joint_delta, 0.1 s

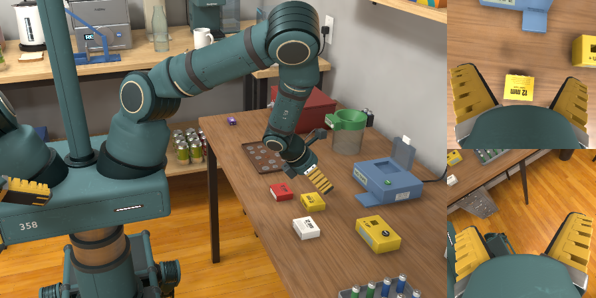R joints -12 9 -9 142 77 25 45, 417 -58 322, 34 68 -65, 89 -45 0, 87. L joints 37 44 -54 135 164 48 43, 109 612 86, 4 64 -77, 100 -6 0, 87. Torso joints 130. Camera 1001 104 737, -85 22 -49, 27 96 -2

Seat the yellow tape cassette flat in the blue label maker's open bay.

R500500500500500500501500 L489529486493506500532501
